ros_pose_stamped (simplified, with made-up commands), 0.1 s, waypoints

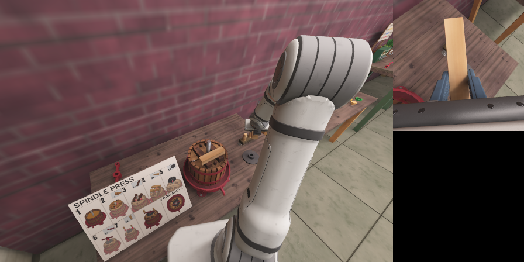R 535 -259 285, 48 -33 -81, -36 -92 16, 30. Base. Camera 5 137 833, 72 -11 -69, -15 -99 0
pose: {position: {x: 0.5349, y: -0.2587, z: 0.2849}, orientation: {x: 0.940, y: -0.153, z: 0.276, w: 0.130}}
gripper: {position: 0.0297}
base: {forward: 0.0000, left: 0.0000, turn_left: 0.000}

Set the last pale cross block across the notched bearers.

pose: {position: {x: 0.5567, y: -0.1932, z: 0.2938}, orientation: {x: 0.922, y: -0.257, z: 0.268, w: 0.110}}
gripper: {position: 0.0000}
base: {forward: 0.0000, left: 0.0000, turn_left: -0.001}
